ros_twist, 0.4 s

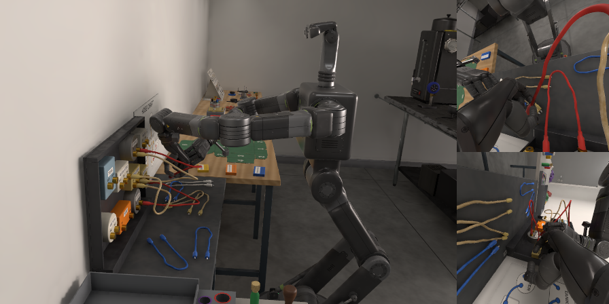R 530 -5 966, 81 17 -56, -20 98 1, 10, tips 18 29 106, 18 65 108, 6 43 74, -10 41 66, -21 39 59. L 546 149 967, 30 11 -95, 81 50 31, 0, tips 18 -37 105, 19 -54 107, 6 -45 63, -10 -43 56, -22 -42 51. Base. Camera 317 1560 1513, 2 -96 -29, -100 -3 4

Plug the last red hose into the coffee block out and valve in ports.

right_twist: {linear: {x: 0.000, y: 0.000, z: 0.000}, angular: {x: 0.00, y: 0.00, z: 0.00}}
right_gripper: {position: 0.010}
right_thumb: {thumb_x: 0.000, thumb_y: 0.000, thumb_z: 0.000}
right_index: {index_x: 0.000, index_y: 0.000, index_z: 0.000}
right_middle: {middle_x: 0.000, middle_y: 0.000, middle_z: 0.000}
right_ring: {ring_x: 0.000, ring_y: 0.000, ring_z: 0.000}
right_little: {little_x: 0.000, little_y: 0.000, little_z: 0.000}
left_twist: {linear: {x: 0.013, y: 0.004, z: 0.050}, angular: {x: -0.47, y: -0.14, z: 0.49}}
left_gripper: {position: 0.000}
left_thumb: {thumb_x: 0.000, thumb_y: 0.000, thumb_z: 0.000}
left_index: {index_x: 0.000, index_y: 0.000, index_z: 0.000}
left_middle: {middle_x: 0.000, middle_y: 0.000, middle_z: 0.000}
left_ring: {ring_x: 0.000, ring_y: 0.000, ring_z: 0.000}
left_little: {little_x: 0.000, little_y: 0.000, little_z: 0.000}
cmd_vel: {linear: {x: 0.000, y: 0.000}, angular: {z: 0.000}}
